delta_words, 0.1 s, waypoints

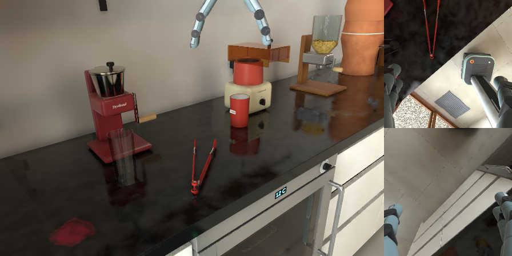R 798 175 764, 0 100 0, -99 0 14, 126, tips 0 -75 146, 12 74 147, -12 74 147. L 76 70 629, 0 100 0, 99 0 -14, 126, tips 0 75 145, 12 -74 147, -12 -74 147. Camera 427, -2 39 92, 100 5 0

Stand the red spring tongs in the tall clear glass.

hold
